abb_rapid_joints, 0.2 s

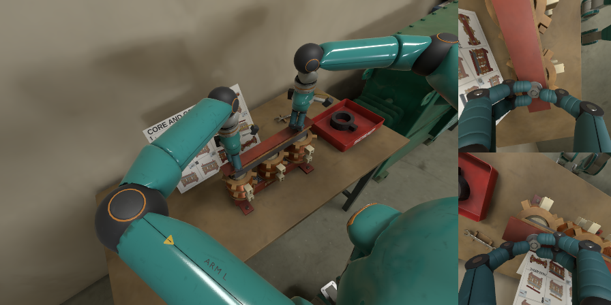R joints 100 54 -67 93 94 -96 -58, 513 -139 228, 1 -1 -100, -49 87 -1, 9, tips 0 -16 129, 12 11 131, -12 9 131. L joints 115 54 -90 92 106 -83 44, 513 125 227, 0 2 -100, -96 28 1, 10, tips 0 15 129, 12 -13 131, -12 -11 130. Torso joints 452. Base. Camera 153 271 755, 60 -22 -77, -52 -84 -16
T_ROB_R: MoveAbsJ [99.8,53.9,-67.0,93.0,94.2,-96.0,-57.9], vmax, fine, tool0;
T_ROB_R: g_MoveTo 8.7;
T_ROB_R: Set_thumb [0.0,-15.5,129.3];
T_ROB_R: Set_index [11.5,11.3,130.8];
T_ROB_R: Set_middle [-11.5,9.1,131.0];
T_ROB_L: MoveAbsJ [115.2,54.0,-89.6,91.6,106.1,-82.8,43.5], vmax, fine, tool0;
T_ROB_L: g_MoveTo 9.9;
T_ROB_L: Set_thumb [0.0,15.0,128.8];
T_ROB_L: Set_index [11.5,-12.7,130.8];
T_ROB_L: Set_middle [-11.5,-11.4,130.2];
Set_torso [451.7];
Set_base [0.0,0.0,0.0];

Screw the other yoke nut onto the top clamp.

T_ROB_R: MoveAbsJ [100.9,54.4,-68.5,93.3,95.0,-94.8,-27.6], vmax, fine, tool0;
T_ROB_R: g_MoveTo 0.0;
T_ROB_R: Set_thumb [0.0,-9.9,126.9];
T_ROB_R: Set_index [11.5,5.8,127.7];
T_ROB_R: Set_middle [-11.5,3.7,127.9];
T_ROB_L: MoveAbsJ [113.5,53.8,-86.5,91.8,104.4,-84.7,14.1], vmax, fine, tool0;
T_ROB_L: g_MoveTo 0.0;
T_ROB_L: Set_thumb [0.0,10.7,126.5];
T_ROB_L: Set_index [11.5,-6.9,127.9];
T_ROB_L: Set_middle [-11.5,-8.1,128.4];
Set_torso [450.8];
